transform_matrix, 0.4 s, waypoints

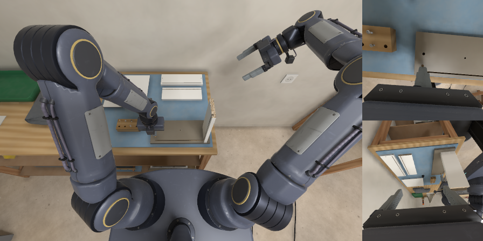R 544 -252 313, -1 71 -70, -100 -1 0, 108. L 361 130 67, 0 0 -100, 0 -100 0, 0. Base. Head 0 60. Camera 40 -1 746, 50 0 -87, 0 -100 0
right matrix: 0.005 -1.000 -0.006 0.544 -0.704 -0.007 0.711 -0.252 -0.711 0.000 -0.704 0.313; gripper: 0.108
left matrix: 1.000 0.004 0.003 0.361 0.004 -1.000 0.002 0.130 0.003 -0.002 -1.000 0.067; gripper: 0.000
base: 0.000 0.000 0.000
head: 0.002 1.045

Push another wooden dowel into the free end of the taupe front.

left matrix: 1.000 0.004 0.004 0.360 0.004 -1.000 0.002 0.130 0.004 -0.002 -1.000 0.051
